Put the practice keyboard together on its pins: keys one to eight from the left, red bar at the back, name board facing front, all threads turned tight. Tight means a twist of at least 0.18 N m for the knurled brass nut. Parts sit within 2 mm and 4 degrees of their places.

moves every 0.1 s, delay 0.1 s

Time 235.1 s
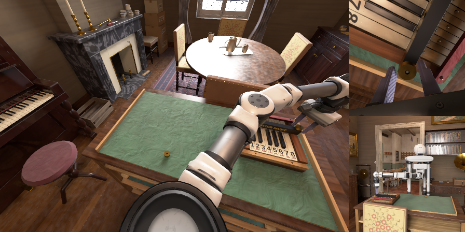C548 R645619338500600499463501593037e558568315 E499547

hold
hold
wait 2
R500495500
R500490500
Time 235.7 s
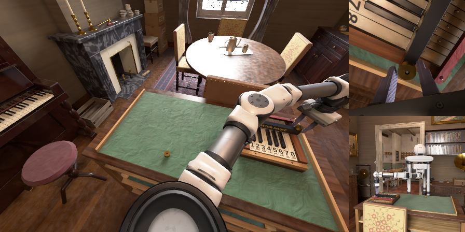C548 R645619338500600499463501593034e558568315 E499547

R500487500
R498488500500499500500
R490493499500494500500
R479498499500487500500
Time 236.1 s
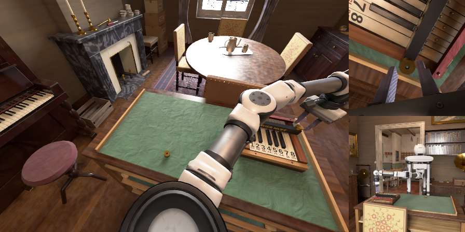C548 R644614337500600499461501592034e558566315 E499547

R462500498500478500500
R449500496500471500500
R440500495500466500500
R436500495499463500500e432488523
